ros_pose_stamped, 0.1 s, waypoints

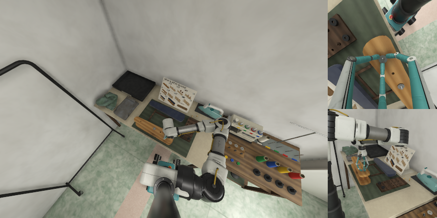R 345 52 933, 0 0 -100, -22 97 0, 21, tips 0 -16 199, 16 9 199, -14 9 199. Base. Camera 42 10 1991, 48 12 -87, 23 -97 0
pose: {position: {x: 0.3454, y: 0.0519, z: 0.9331}, orientation: {x: 0.113, y: -0.994, z: -0.002, w: 0.001}}
gripper: {position: 0.0213}
thumb: {thumb_x: 0.0000, thumb_y: -0.0158, thumb_z: 0.1990}
index: {index_x: 0.0163, index_y: 0.0087, index_z: 0.1990}
middle: {middle_x: -0.0144, middle_y: 0.0089, middle_z: 0.1987}
base: {forward: 0.0000, left: 0.0000, turn_left: 0.000}

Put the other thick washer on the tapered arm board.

pose: {position: {x: 0.3453, y: 0.0523, z: 0.9312}, orientation: {x: 0.113, y: -0.994, z: -0.002, w: 0.001}}
gripper: {position: 0.0075}
thumb: {thumb_x: 0.0000, thumb_y: -0.0075, thumb_z: 0.1957}
index: {index_x: 0.0021, index_y: 0.0002, index_z: 0.1944}
middle: {middle_x: -0.0029, middle_y: 0.0030, middle_z: 0.1946}
base: {forward: 0.0000, left: 0.0003, turn_left: 0.000}
